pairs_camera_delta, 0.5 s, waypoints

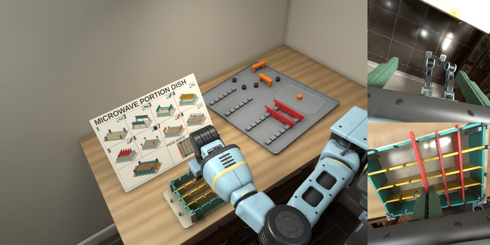R 85 194 961, 12 70 71, 86 -44 28, 3. L 503 440 406, 13 70 70, -64 -48 60, 110. Base. Camera 905, -13 -70 -70

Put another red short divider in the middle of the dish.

R: position x=+5 y=+25 z=+25 grip=-3 | L: position x=+0 y=+0 z=+0 | base forward=+0 left=+0 turn_left=+0.0
